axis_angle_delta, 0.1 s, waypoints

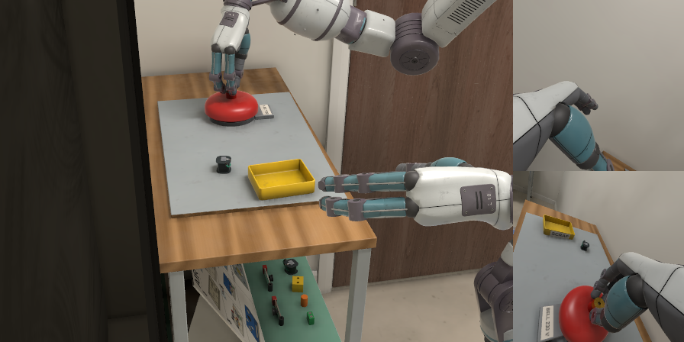R 612 -467 89, 2 1 -100, 69 73 2, 16, tips 21 39 153, 34 75 154, 9 75 154. L 627 240 243, 38 -86 -33, -92 -35 -16, 119, tips 21 13 152, 30 -130 154, 6 -130 154. Base. Camera 992 884 684, -27 -82 -51, -95 31 0

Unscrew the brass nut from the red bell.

right position: 0.1 0.1 0.1; rotation: 0.00 0.00 -1.00 1.5; gripper: 1.7; thumb: 0.0 0.0 0.0; index: -0.1 0.0 0.0; middle: 0.0 0.0 0.0
left position: 0.0 0.0 -0.1
base: 0.0 0.0 0.0
